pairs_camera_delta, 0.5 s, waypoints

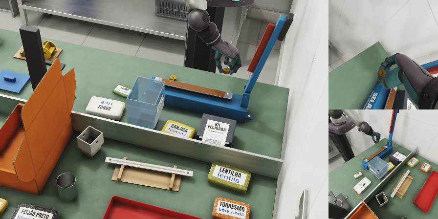R 233 -149 1738, -1 82 57, 100 2 -2, 20, tips 15 29 124, 24 64 125, 6 64 125, -10 43 56, -22 42 51. Base. Camera 2055, 4 -70 -71

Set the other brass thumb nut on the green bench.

position x=-3 y=+37 z=+53 rotation rx=+6.6 ry=+17.6 rz=+14.6 grip=-15 thumb thumb_x=+1 thumb_y=+9 thumb_z=-2 index index_x=-1 index_y=-3 index_z=-1 middle middle_x=+0 middle_y=-5 middle_z=-2 ring ring_x=+0 ring_y=+0 ring_z=+0 little little_x=+1 little_y=+0 little_z=+0 | base forward=+0 left=+0 turn_left=+0.0
